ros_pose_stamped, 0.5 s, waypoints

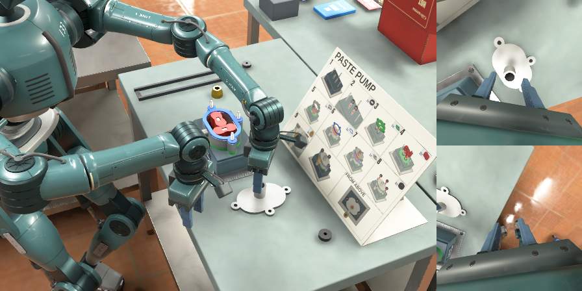R 537 -141 143, 0 0 -100, -7 -100 0, 37. L 614 88 62, -1 -1 -100, 9 -100 1, 54. Base. Camera 879 -829 1044, -28 68 -68, 92 38 0
right_pose: {position: {x: 0.5366, y: -0.1412, z: 0.1431}, orientation: {x: 0.999, y: -0.035, z: 0.002, w: 0.001}}
right_gripper: {position: 0.0373}
left_pose: {position: {x: 0.6139, y: 0.0876, z: 0.0625}, orientation: {x: 0.999, y: 0.044, z: -0.003, w: 0.007}}
left_gripper: {position: 0.0543}
base: {forward: 0.0000, left: 0.0000, turn_left: 0.000}

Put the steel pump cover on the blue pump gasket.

right_pose: {position: {x: 0.5366, y: -0.1409, z: 0.1434}, orientation: {x: 0.999, y: -0.035, z: 0.002, w: 0.001}}
left_pose: {position: {x: 0.6146, y: 0.0878, z: 0.0239}, orientation: {x: 0.999, y: 0.044, z: 0.000, w: 0.006}}
base: {forward: 0.0002, left: -0.0002, turn_left: 0.000}
